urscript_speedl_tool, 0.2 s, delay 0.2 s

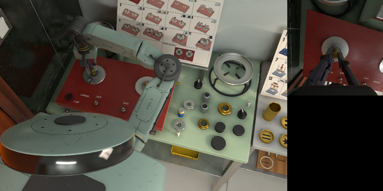R -279 1038 739, 0 100 0, 100 0 -2, 16. Base. Camera 1918, -4 87 49, 100 5 0

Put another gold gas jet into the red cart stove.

speedl(in_tool([0.001, 0.000, 0.038, 0.00, 0.00, 0.00]), a=5)
rq_move(255)
set_base([0.000, 0.000, 0.00])
